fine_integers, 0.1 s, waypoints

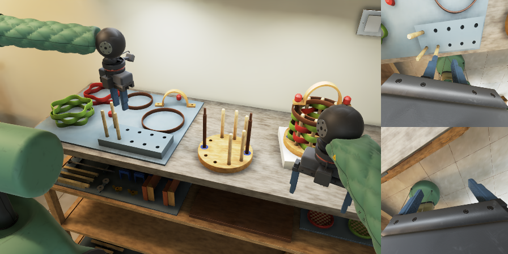R 524 -486 138, 0 0 -100, 0 -100 0, 110. L 554 169 186, 0 0 -100, -12 -99 0, 34. Camera -93 -517 718, 70 44 -57, 53 -85 -1
52425,-48567,13825,-31413,6,40,11000,55447,16938,18615,31334,-1921,48,3391

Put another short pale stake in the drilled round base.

52377,-48619,13832,-31427,4,24,11000,54807,19671,17041,31328,-2065,39,3391
